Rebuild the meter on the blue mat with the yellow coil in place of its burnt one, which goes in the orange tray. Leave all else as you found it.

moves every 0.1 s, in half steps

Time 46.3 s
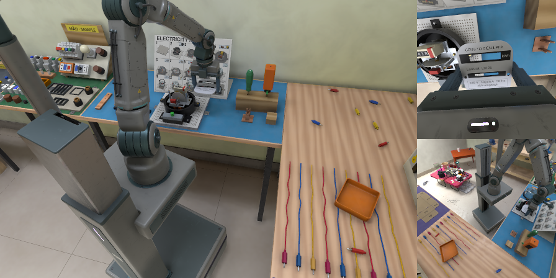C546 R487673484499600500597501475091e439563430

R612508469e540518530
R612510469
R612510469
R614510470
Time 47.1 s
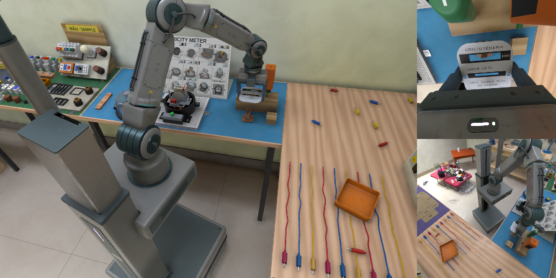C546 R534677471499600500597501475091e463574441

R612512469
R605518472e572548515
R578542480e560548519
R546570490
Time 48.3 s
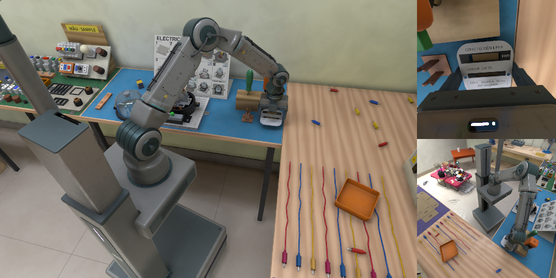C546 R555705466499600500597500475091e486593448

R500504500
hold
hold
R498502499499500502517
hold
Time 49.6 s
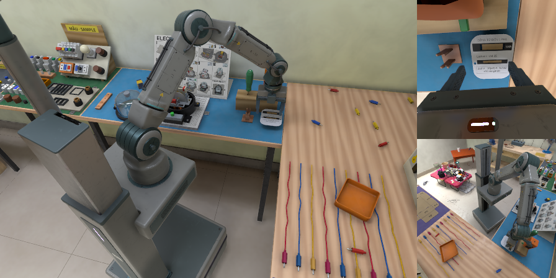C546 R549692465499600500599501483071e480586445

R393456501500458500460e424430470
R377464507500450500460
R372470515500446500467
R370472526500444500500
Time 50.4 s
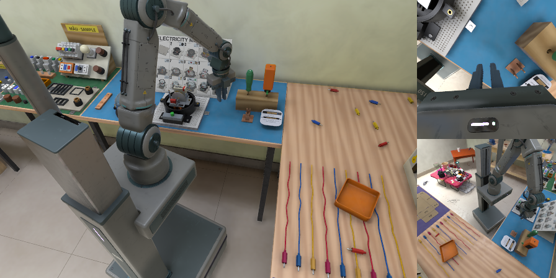C546 R497679476500600500583500556014e451564430

R375472546500444500500
R375472546500446500500
R375476546499446502500
R376480544499444502500
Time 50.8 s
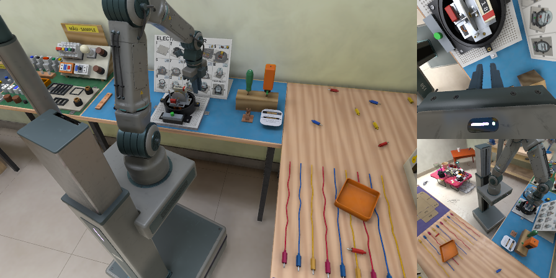C546 R471673486500600499554500584014e442561424

R383486542499446502500
R394494535502454501500
R420508526502466501500e476504510
R455520513500480500500
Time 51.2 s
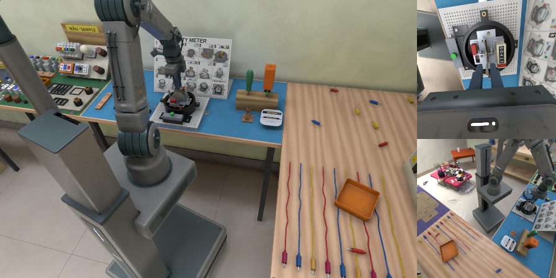C546 R452673493500600500526500596014e436560424

R484522506499492502500
R499512502
R500502500
hold
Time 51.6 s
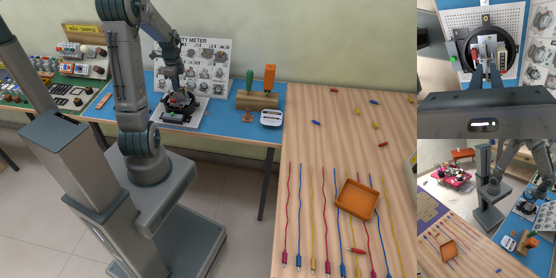C546 R451675493500600499525501597014e436561427

hold
R502518501
R502534501
R500540500
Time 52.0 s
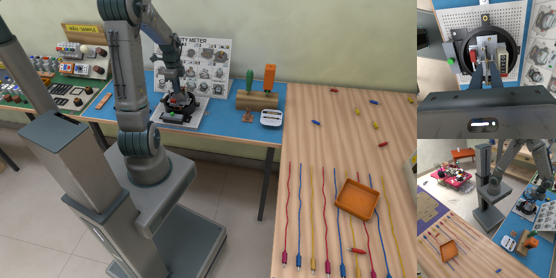C546 R451680493500600499525501597014e436562429

R500532500
R500520500
R500510500
R500504500
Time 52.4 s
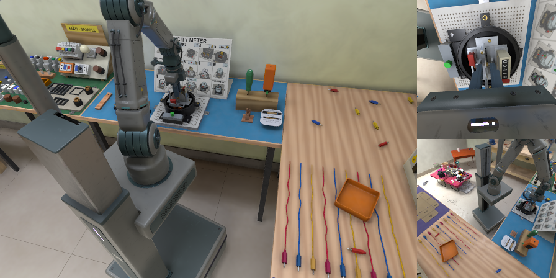C546 R451684493500600499525501597014e436563432

hold
hold
R500500500500500500486
hold
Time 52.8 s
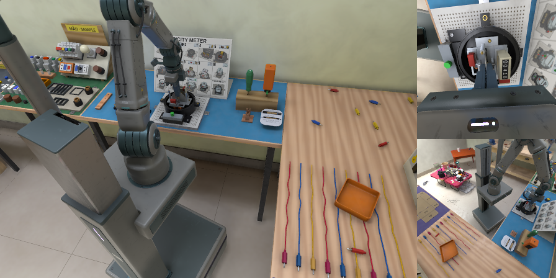C546 R451684493500600499525501597001e436564432

hold
hold
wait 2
R501490498
R501478498
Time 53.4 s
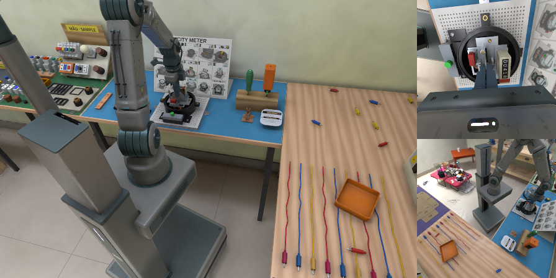C546 R451683493500600499525501597000e436563432

R500460500
R500446500
R500434500
R501428498
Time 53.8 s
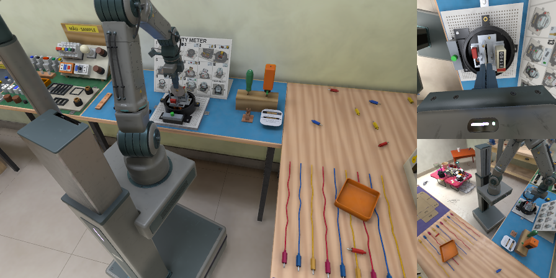C546 R451671493500600499525501597000e436561425

R507430497
R518438495
R548458489
R579478483
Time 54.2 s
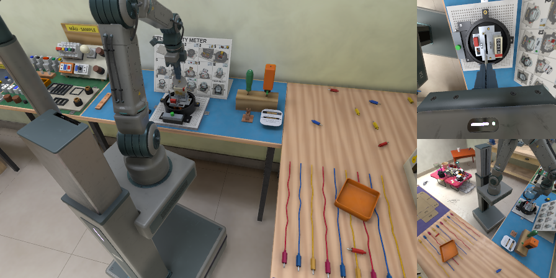C546 R457660491500600499525501597000e436558418

R605496477
R619506474
R623518472
R623526472
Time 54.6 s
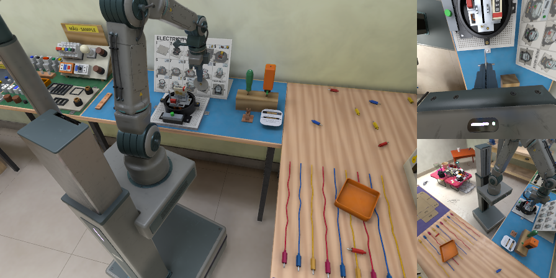C546 R482662486499600499525501597000e442559420

R620530472
R622534473
R622536473
R620536472e553528540
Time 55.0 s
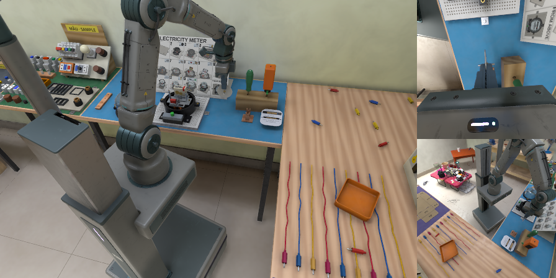C546 R507669480499600499525501597000e452563427

R618534471
R614536473
R589552478
R555568486
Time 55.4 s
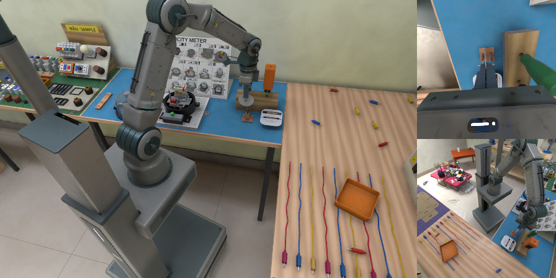C546 R528679475499600499525501597000e465571434

R522566496
R507550500
R500526500
hold
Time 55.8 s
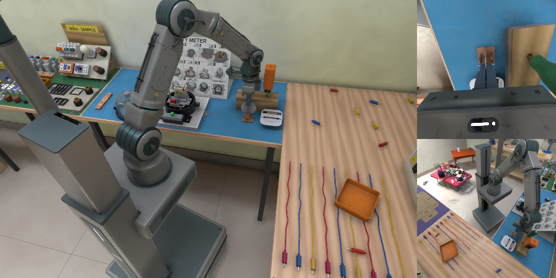C546 R530688474499600499525501597000e470575438

R500500500
hold
R500502500
R498510499
R498520499
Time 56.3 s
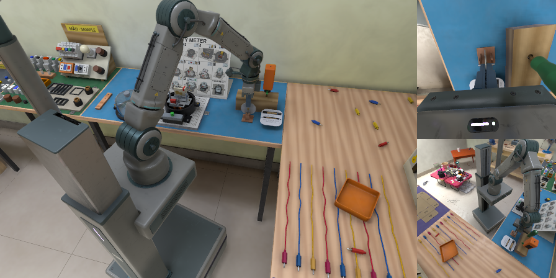C546 R529689474500600500525501597000e471575438

R500524500
R500520500
R500514500
R499508502
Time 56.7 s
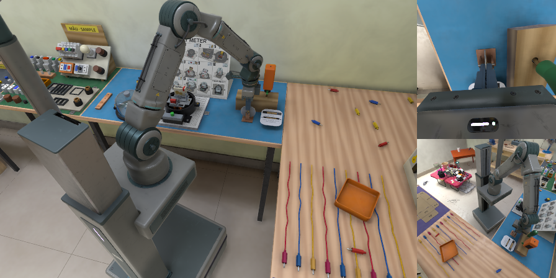C546 R529693474499600499525501597000e472577439

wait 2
R500500500
hold
R500500500500500500514
hold
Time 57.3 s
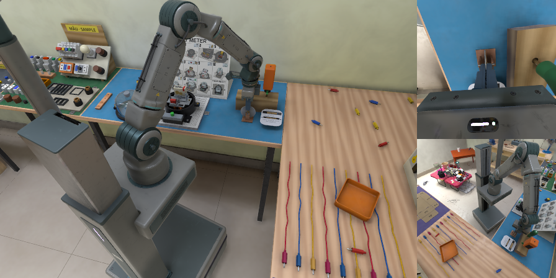C546 R529693474499600499525501597013e472577439

hold
hold
R500496500
R500480500
R500458500e482484491
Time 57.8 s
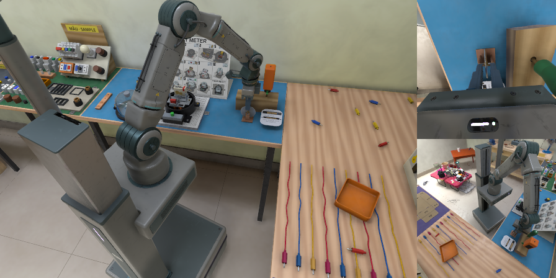C546 R529690474499600499525501597014e472577439

R500438500e475478483
R500428500e474476478
R501424498e476476474
R500422500e478476476
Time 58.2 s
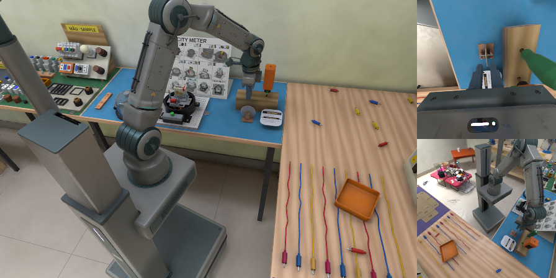C546 R529675474500600500525500597014e466572435

R498424499e480478477
R498424499e481482478
R498426499e481484478
R493430503500506500540
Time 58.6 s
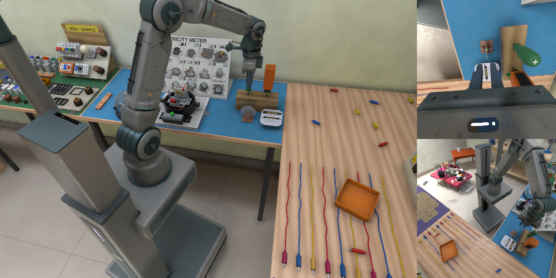C546 R529660474500600500525500597014e462567430

R466452508500520500540
R433476518500538500540
R398504526500558500540
R376522530500572500540
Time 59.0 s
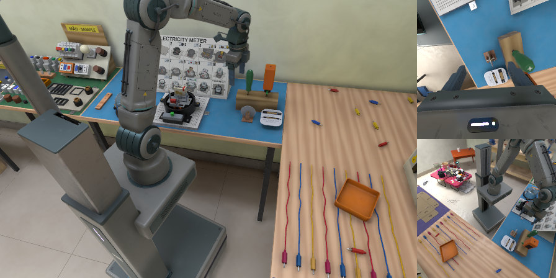C546 R513656478500600500554500584094e454563426

R363530531500578500521
R362530533500578500500
R362530533500580500500
R362530533502580501500
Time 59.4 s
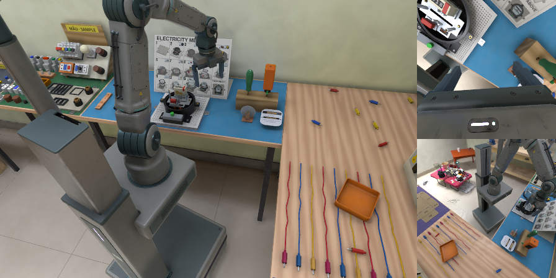C546 R485662485500600500591500542105e442560423

R362530533501580503500
R366530531501578503500
R376530530499572502500e458502513
R392528524500564500500
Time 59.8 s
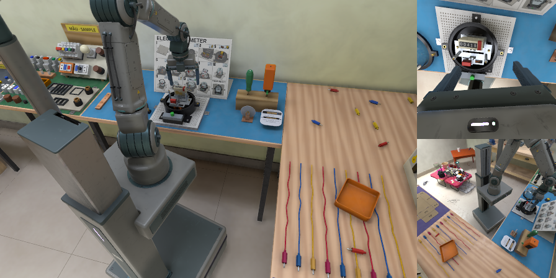C546 R458669492500600500599500490105e434560423

R428530517500542500500
R467532507502520501500
R492522502501508503500
hold
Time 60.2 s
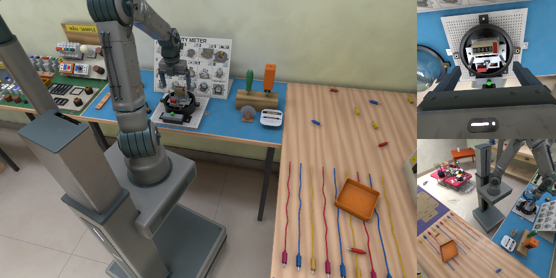C546 R451674494500600500597500475105e431561427

R500500500500500500500
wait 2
R502512501
R502528501
R500542500
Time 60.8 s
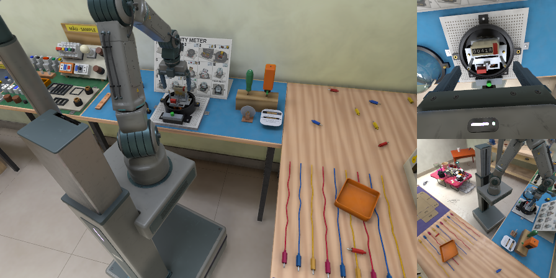C546 R451677494500600500597500475105e431562429

R500546500
R501542498
R500530500
R500518500
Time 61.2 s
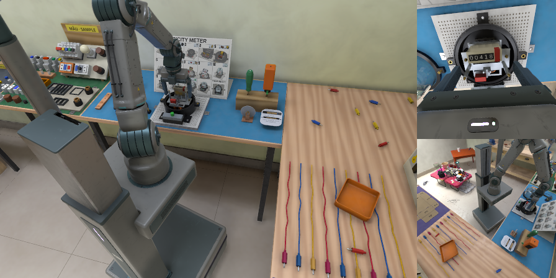C546 R451685493500600500597500475105e430564434

R500510500
hold
hold
R500500500500500500477
